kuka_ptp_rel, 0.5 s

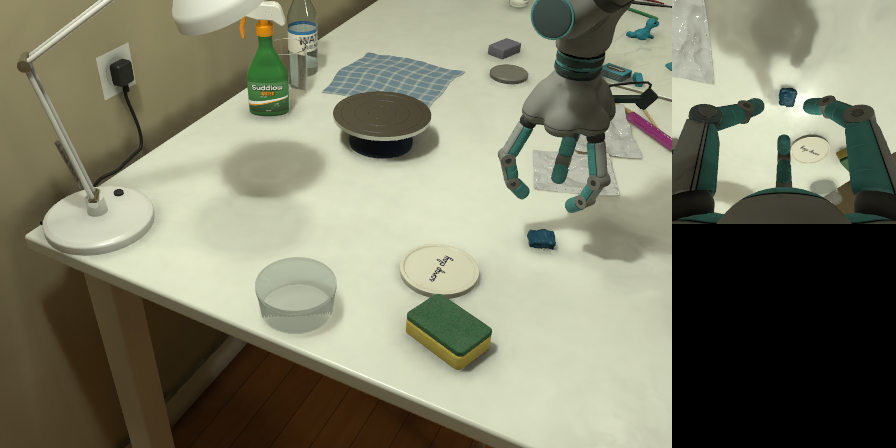R joints 13 12 22 98 0 47 -103, 503 -177 97, 0 0 -100, 0 100 0, 63, tips 0 -42 179, 36 20 179, -36 21 179. Camera 364 723 660, 39 -70 -59, -87 -48 0

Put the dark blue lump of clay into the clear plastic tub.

PTP_REL {A1 -0.40, A2 2.24, A3 1.98, A4 0.12, A5 -0.01, A6 -4.33, A7 0.41}
GRIP(35.6)
SET_thumb({thumb_x 0.0, thumb_y 16.5, thumb_z -5.3})
SET_index({index_x -19.2, index_y -10.2, index_z -7.3})
SET_middle({middle_x 19.7, middle_y -11.0, middle_z -7.0})
